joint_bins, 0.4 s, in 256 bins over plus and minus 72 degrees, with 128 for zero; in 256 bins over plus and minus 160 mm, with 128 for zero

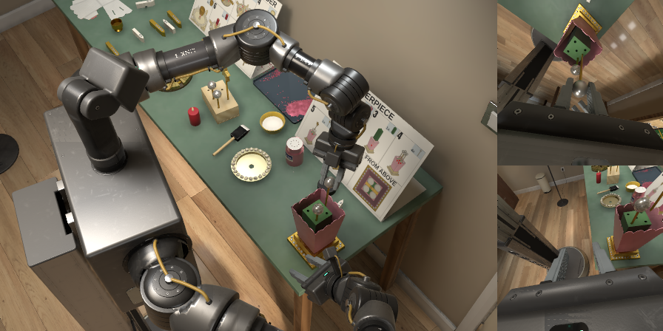R joints 86 53 -123 114 -22 27 -138, 374 -172 270, -26 78 -56, 95 31 0, 45. L joints 97 -1 -106 68 -72 32 19, 522 -23 341, -29 -20 -94, 60 -80 -1, 26. Torso joints 930. Base. Camera 89 -694 1565, 18 54 -82, 92 -40 -6

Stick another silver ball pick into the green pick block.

128 128 128 128 128 129 127 104 128 126 128 126 128 129 128 50 128 128 128 128
